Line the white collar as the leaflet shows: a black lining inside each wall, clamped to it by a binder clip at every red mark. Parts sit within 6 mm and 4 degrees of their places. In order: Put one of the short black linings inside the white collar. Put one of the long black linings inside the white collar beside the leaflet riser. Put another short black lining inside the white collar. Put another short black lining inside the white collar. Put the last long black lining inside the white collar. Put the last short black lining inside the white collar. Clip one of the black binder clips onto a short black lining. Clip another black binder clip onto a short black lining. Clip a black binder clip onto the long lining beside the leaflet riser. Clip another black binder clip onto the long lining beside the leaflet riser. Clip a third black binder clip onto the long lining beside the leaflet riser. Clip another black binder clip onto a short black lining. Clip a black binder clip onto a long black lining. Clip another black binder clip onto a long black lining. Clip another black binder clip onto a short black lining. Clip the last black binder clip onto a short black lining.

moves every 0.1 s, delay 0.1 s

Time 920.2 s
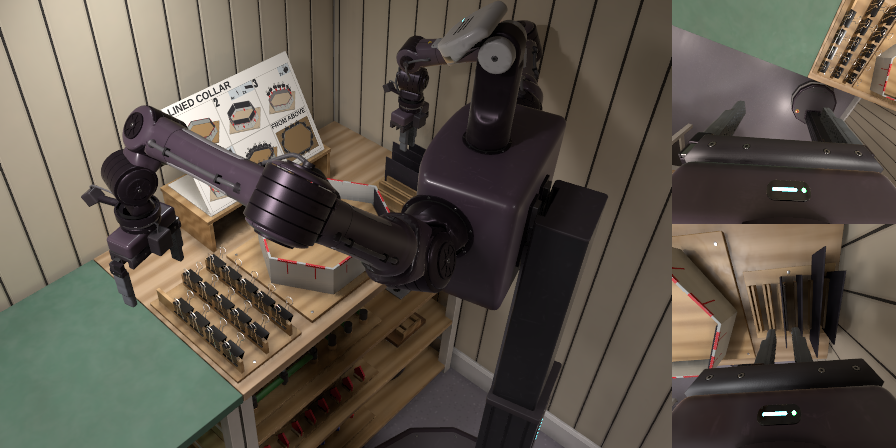C541 R549786655500600500570500572022e603686614 L421711456500600500549500587110e485635413

hold
hold
R499498498
hold
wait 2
R501511499
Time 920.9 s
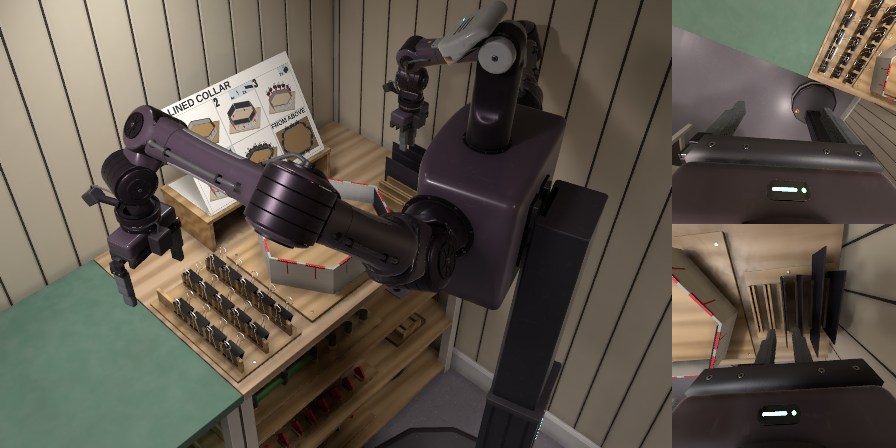C541 R548786655500600500570500572022e603686614 L421711456500600500549500587110e485635413

R501524499
R501530499
R501530500
R501527499
R501521498500500500478
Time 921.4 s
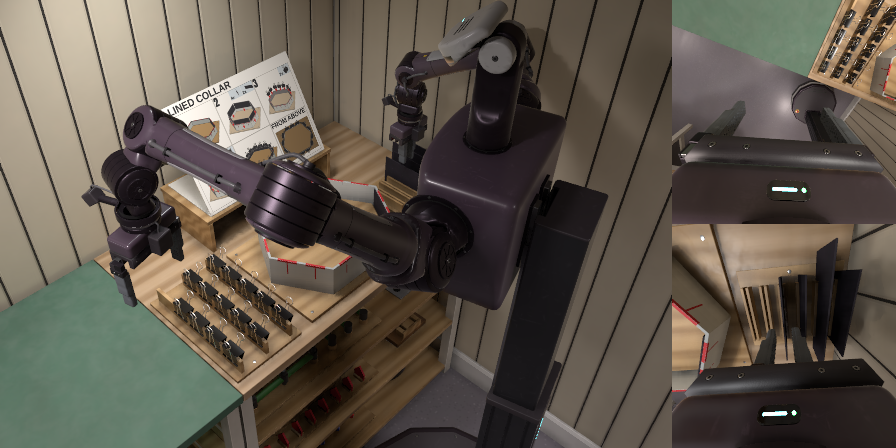C541 R548798656500600500570500572022e598689615 L421711456500600500549500587110e484635413

R501511498
R500503499
hold
hold
hold
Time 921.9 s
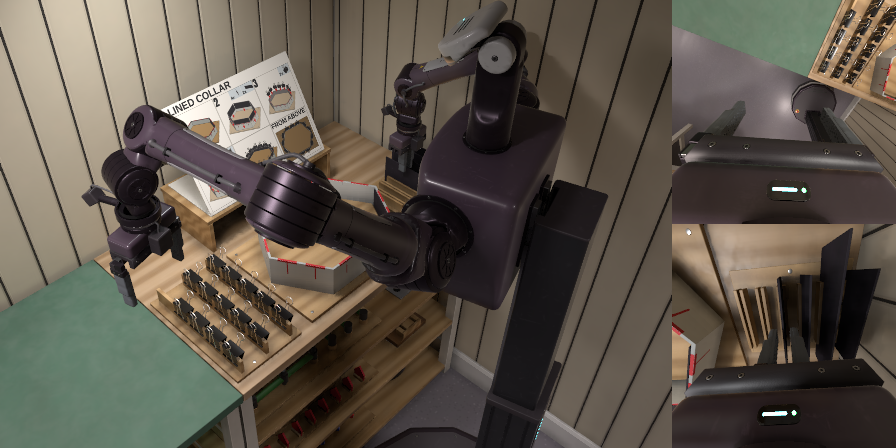C541 R548805656500600500570500572009e595691616 L421711456500600500549500587110e485635413

R501496499
R501483499
R501468498
R500455498
R500448497
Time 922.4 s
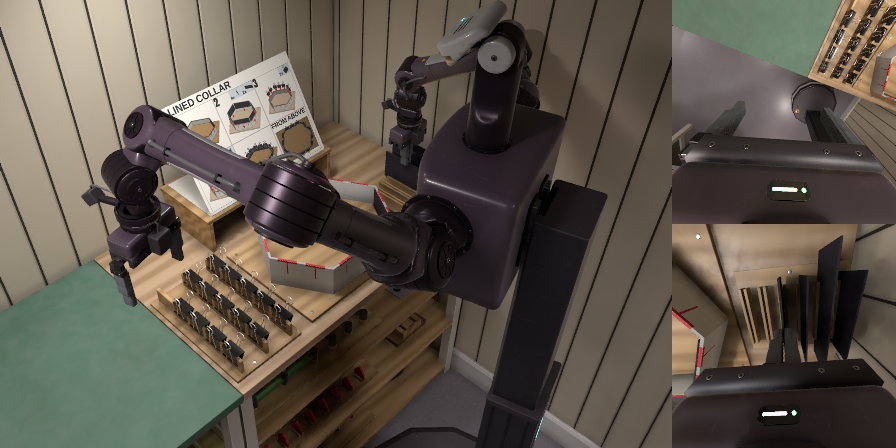C541 R548798656500600500570500572002e598689615 L421711456500600500549500587110e485635413

R494449493500501500500
R485456486500503500500
R470471475500505499500
R457487465500506499500
R451497461500507499500
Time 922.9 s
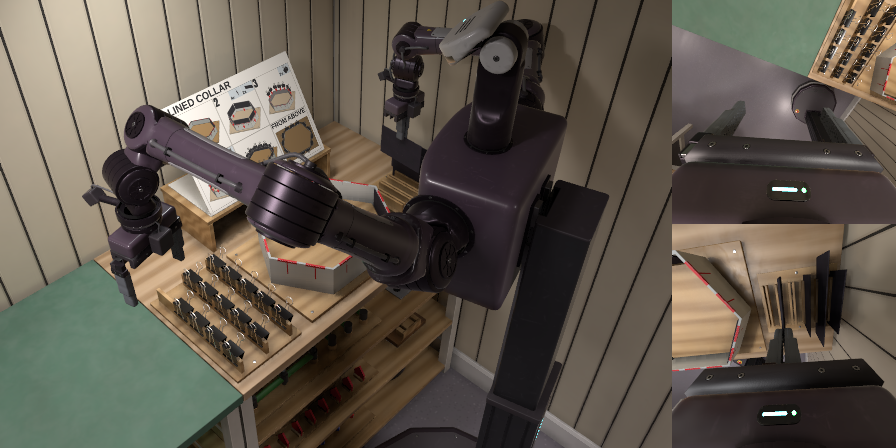C541 R541774650499600500573500568002e603685614 L422711456500600500549500587110e484635413

R451501460499508500500
R452502459499508501500
R453502460500508501500e456496500
R453501460500508500500
R452501460500508500500e450494494
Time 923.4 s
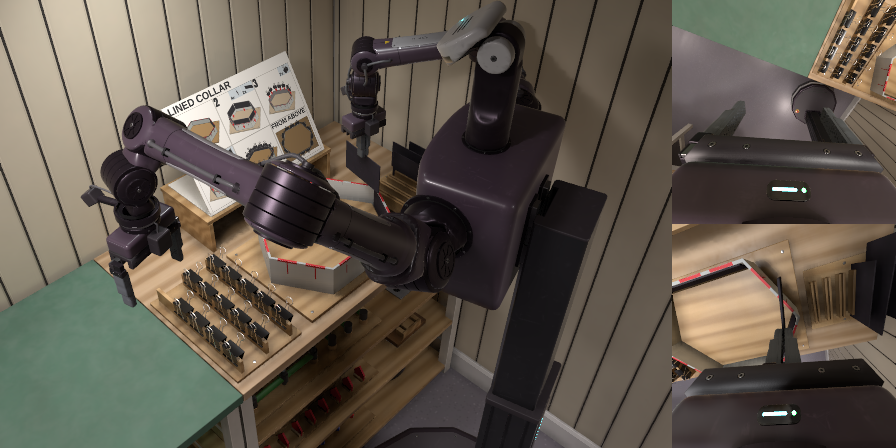C541 R514775629500600500582500557002e583683616 L421712456500600500549500587110e485635413

R452502460500507501500e449496490
R452501461500507501500e449499486
R453502461500508500500e448504482
R453502461500508500500e448501477
R453502461500508501500e448497471
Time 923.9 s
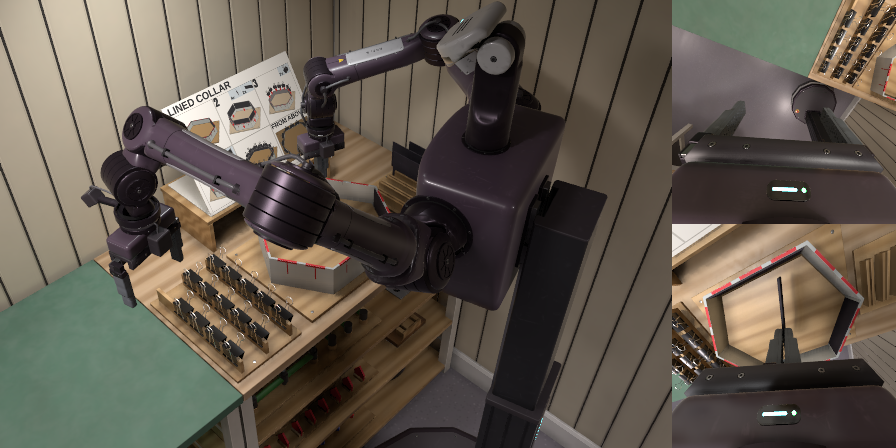C541 R486776607501600500590500544002e556682610 L421712456500600500549500587110e485635413

R453501461500508501500
R454501462500507500500
R457502464500507500500
R467501472500506501500
R479500481
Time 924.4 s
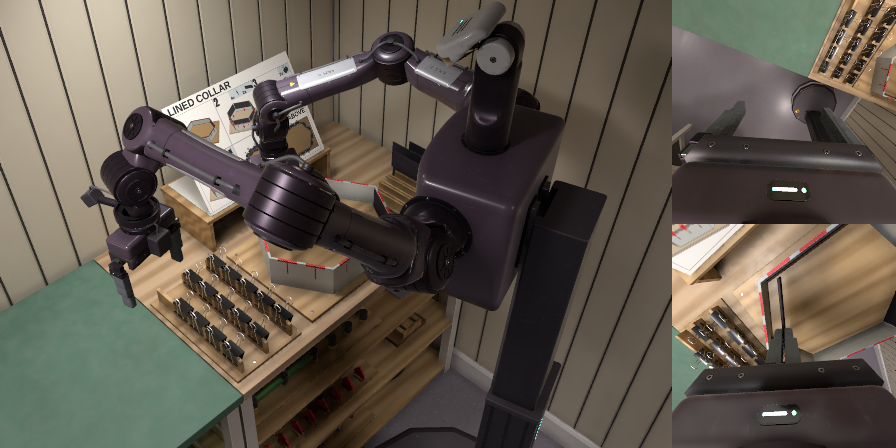C541 R459777586501600500595499530002e529684592 L421712455500600500549500587110e485635413

R491500491500501501500
hold
hold
hold
hold
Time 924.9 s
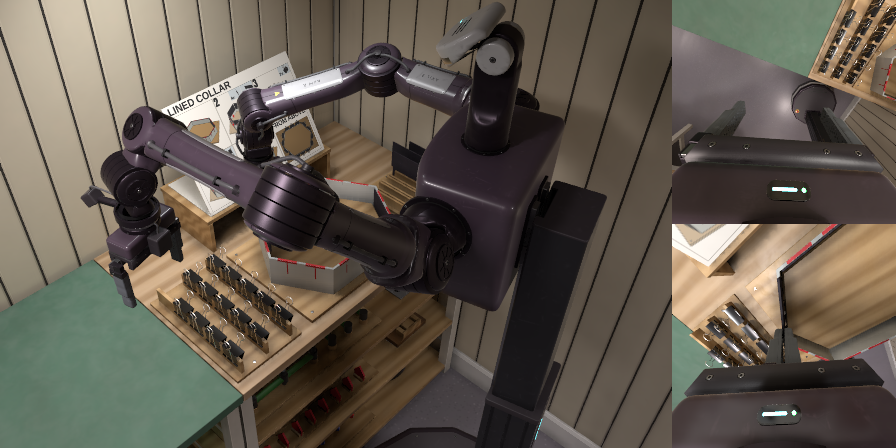C541 R453778581500600500596500527002e524685586 L421711455500600500549500587110e485635413

hold
R502499501
R503499502
hold
hold
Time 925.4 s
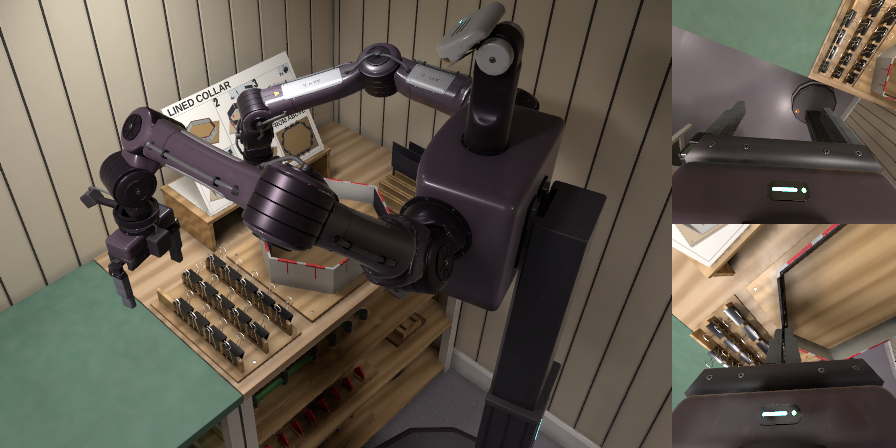C541 R453778581500600500596500527002e524685586 L421712455500600500549500587110e485635413

hold
hold
R502512499
R502525500
R502531500
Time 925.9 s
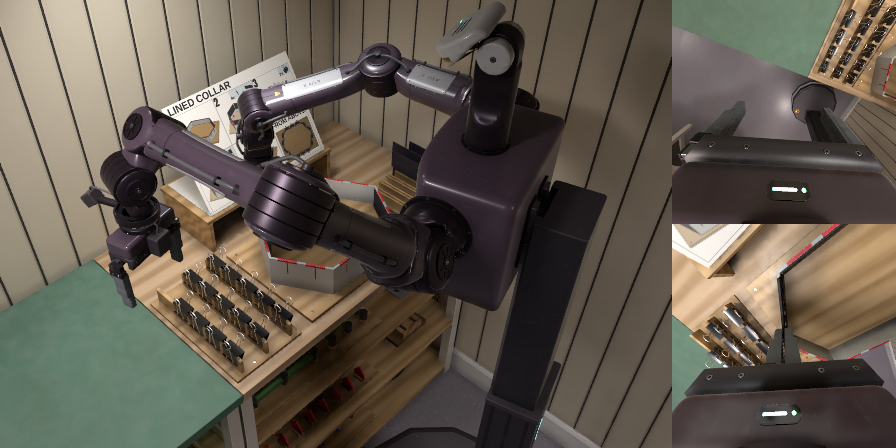C541 R453780581500600500596500527002e524687586 L421712455500600500549500587110e485635413

R502530501
R502525500
R502520500
R502516500
R502514500
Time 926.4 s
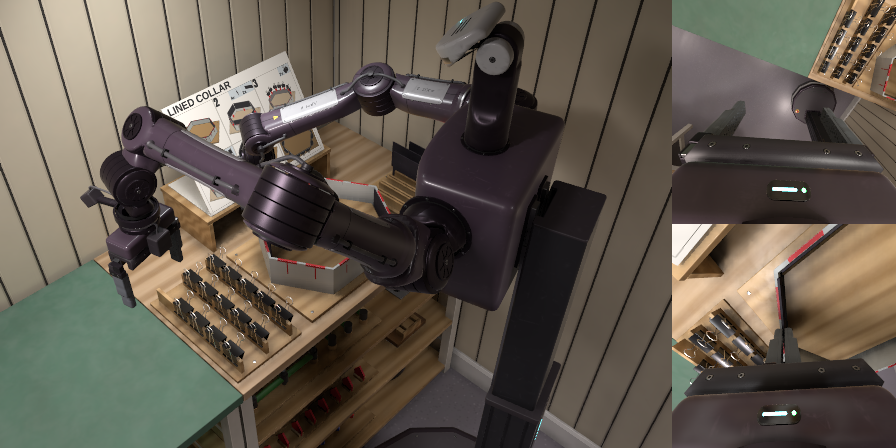C541 R453794582500600500596500527002e522696582 L421712455500600500549500587110e485635413

R502514500
R501512499
R502507499
hold
hold
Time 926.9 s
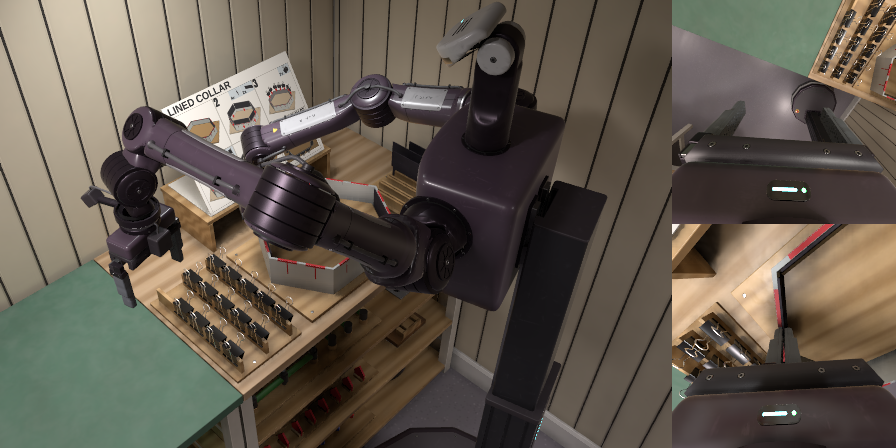C541 R453802581500600500596500527002e521700579 L421712455500600500549500587110e485635413

hold
R502499500500500500520
hold
hold
hold
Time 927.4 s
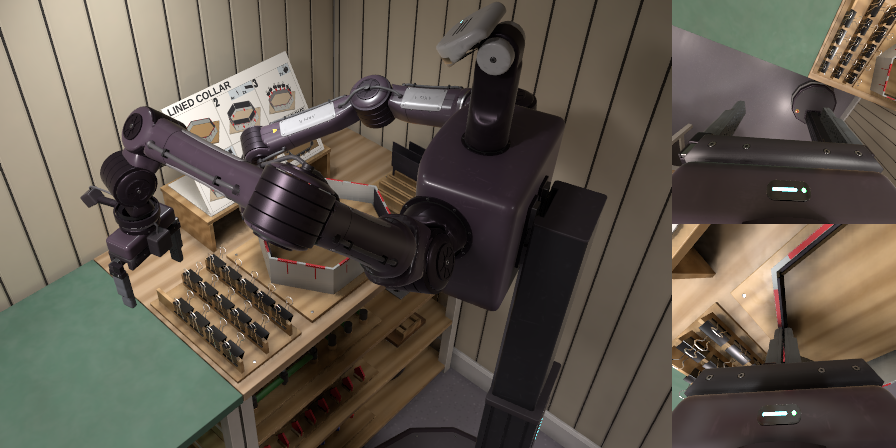C541 R453802581500600500596500527009e521700578 L421712455500600500549500587110e485635413

hold
hold
R503496501
R504484502
R508473505500499500500
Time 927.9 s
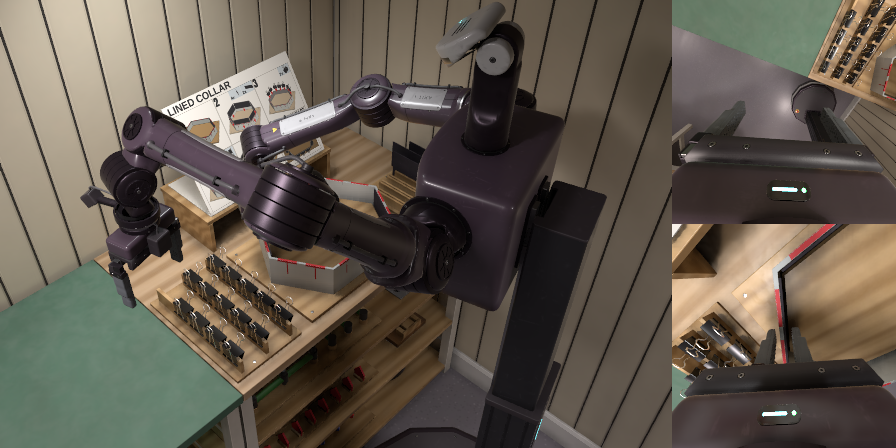C541 R453801581500600500596500527022e521700579 L421712455500600500549500587110e485635413

R521471514500497500500
R534476525500496500500e527477537
R544485534500495500500
R550493539499493500500
R551497540499492500500
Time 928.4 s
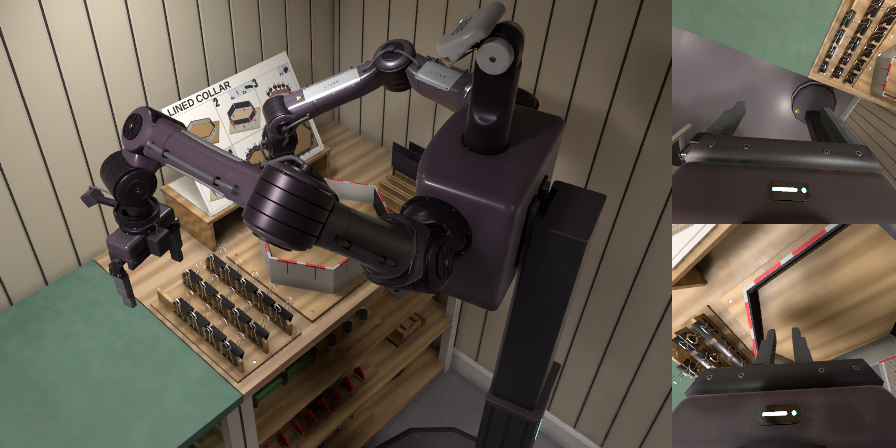C541 R468789594500600501594500534022e534689597 L421712455500600500549500587110e485635413

R550498539500492500500
R551498539500493499500
R550497540500493499500
R550498539500493500500e541493514
R551498539500493500500e541494511
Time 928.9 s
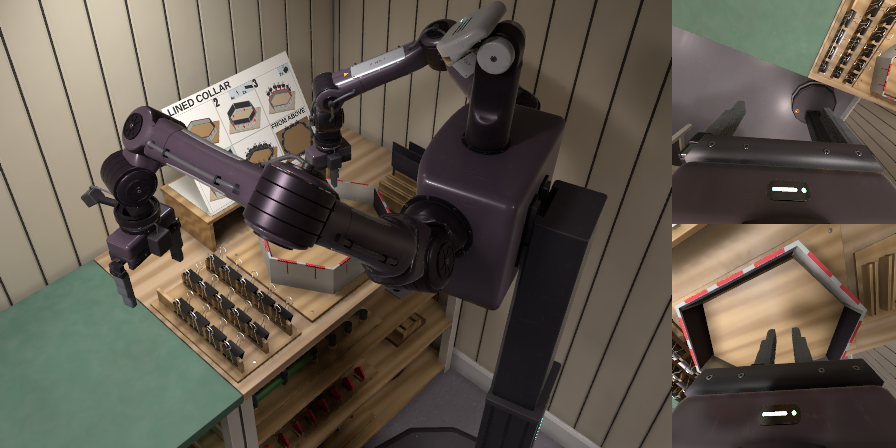C541 R496788616500600500588500548022e560685612 L421712455500600500549500587110e485635413

R551497540500493499500e539496508
R550497540500493500500e538502505
R550498539500492500500e539507503
R551498539500492500500e534504500
R550497539500493500500e532502499
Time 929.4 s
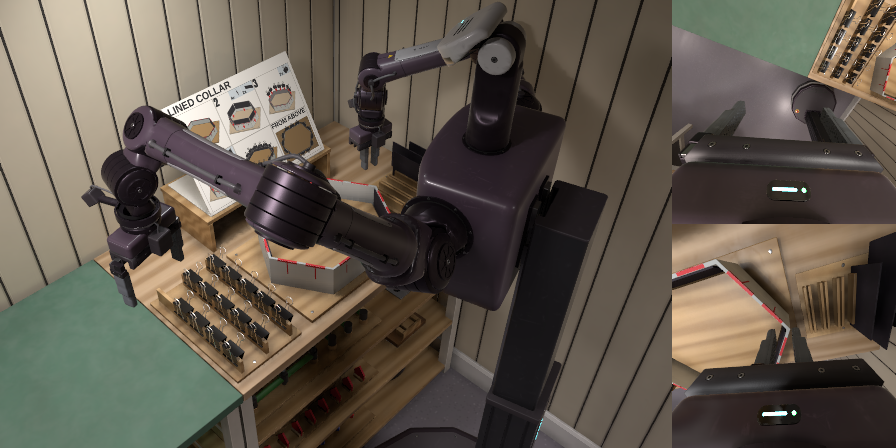C541 R524787638500600500580500560022e585684616 L421712456500600500549500587110e485635413

R549497538501493500500e527505497
R549498538501493499500e523506498
R547498536500493499500
R536498528500495500500
R525498518501496500500
